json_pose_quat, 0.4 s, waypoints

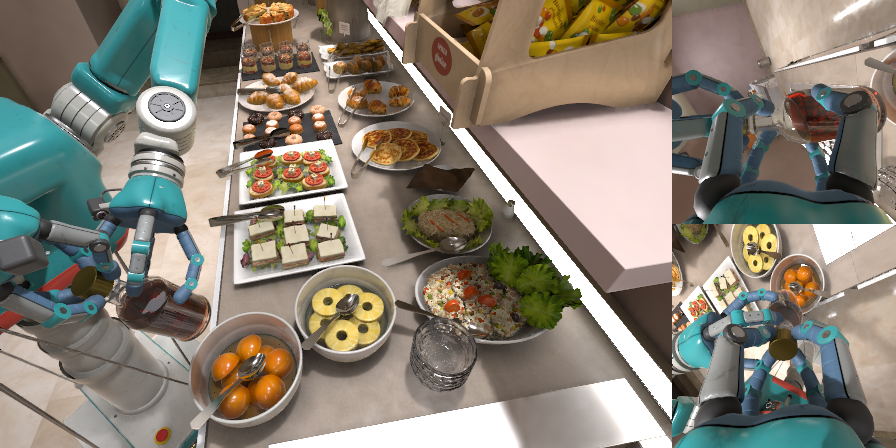R 494 48 353, 6 38 -92, -50 -79 -36, 25, tips 0 -21 122, 20 0 123, 0 18 122, -19 0 122. L 495 74 310, 49 -76 -43, -62 4 -78, 54, tips 0 46 123, 23 0 120, 0 -22 120, -44 0 123. Camera 813 23 619, -43 56 -70, 83 56 -5
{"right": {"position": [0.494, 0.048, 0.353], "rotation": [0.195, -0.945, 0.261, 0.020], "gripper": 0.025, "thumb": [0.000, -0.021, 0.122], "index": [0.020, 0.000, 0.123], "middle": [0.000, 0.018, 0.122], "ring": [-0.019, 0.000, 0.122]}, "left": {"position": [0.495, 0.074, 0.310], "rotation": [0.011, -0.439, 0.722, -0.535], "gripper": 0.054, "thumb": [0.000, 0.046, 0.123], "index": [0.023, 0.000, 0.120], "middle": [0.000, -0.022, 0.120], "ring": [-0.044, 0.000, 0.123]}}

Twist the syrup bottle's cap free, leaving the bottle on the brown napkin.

{"right": {"position": [0.491, 0.038, 0.373], "rotation": [0.195, -0.945, 0.263, 0.021], "gripper": 0.052, "thumb": [0.000, -0.039, 0.122], "index": [0.038, 0.000, 0.123], "middle": [0.000, 0.036, 0.123], "ring": [-0.037, 0.000, 0.122]}, "left": {"position": [0.495, 0.074, 0.312], "rotation": [0.011, -0.440, 0.721, -0.535], "gripper": 0.040, "thumb": [0.000, 0.008, 0.110], "index": [0.002, 0.007, 0.110], "middle": [-0.011, 0.001, 0.106], "ring": [0.006, 0.006, 0.098]}}
